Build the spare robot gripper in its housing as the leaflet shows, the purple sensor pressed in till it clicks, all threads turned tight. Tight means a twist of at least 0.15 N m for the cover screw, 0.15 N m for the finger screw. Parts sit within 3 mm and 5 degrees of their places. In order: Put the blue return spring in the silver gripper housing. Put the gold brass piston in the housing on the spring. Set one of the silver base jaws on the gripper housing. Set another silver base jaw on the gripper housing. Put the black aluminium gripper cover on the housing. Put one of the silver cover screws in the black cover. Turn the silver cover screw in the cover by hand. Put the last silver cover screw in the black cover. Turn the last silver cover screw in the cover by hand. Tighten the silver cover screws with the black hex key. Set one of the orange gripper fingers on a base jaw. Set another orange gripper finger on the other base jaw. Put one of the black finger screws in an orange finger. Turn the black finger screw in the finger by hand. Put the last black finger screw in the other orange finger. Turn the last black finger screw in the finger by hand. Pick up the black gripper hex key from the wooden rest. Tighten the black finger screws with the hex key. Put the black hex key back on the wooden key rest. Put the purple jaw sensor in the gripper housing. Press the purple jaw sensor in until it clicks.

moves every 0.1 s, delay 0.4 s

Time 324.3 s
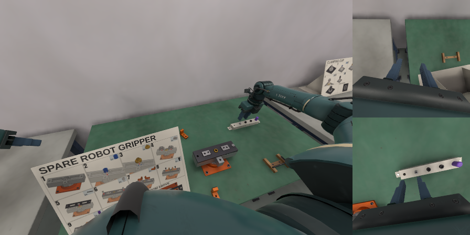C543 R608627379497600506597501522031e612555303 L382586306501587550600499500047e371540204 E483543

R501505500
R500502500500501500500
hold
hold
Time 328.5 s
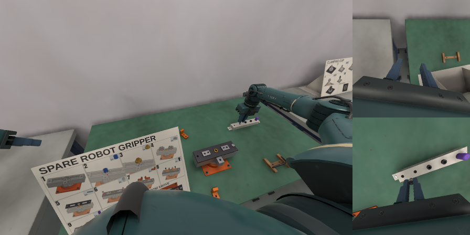C543 R604629374501600500598499518012e613554302 L382586306501587550600499499047e371540204 E483543

R457491465500485500500
R457490466500484501500
R458490466499484501500
R458491466499485500500
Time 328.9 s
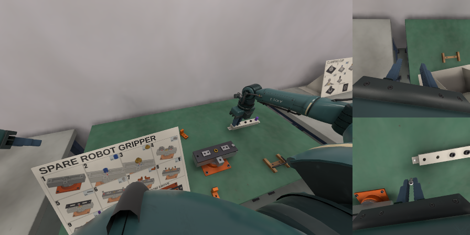C543 R586625360501600500592499539012e619551296 L382586306501587550600499499047e371540204 E483543

R457491466500485500500
R457491466500484501500e491499511
R458490466499484501500
R458490466499485500500
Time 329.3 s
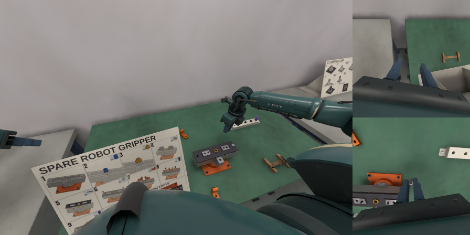C543 R568620346501600500581499559012e619551295 L382586306501587550600499499047e371540204 E483543

R459492466500485500500
R461495469500485500500
R466498472499486500500
R474503478499488501500
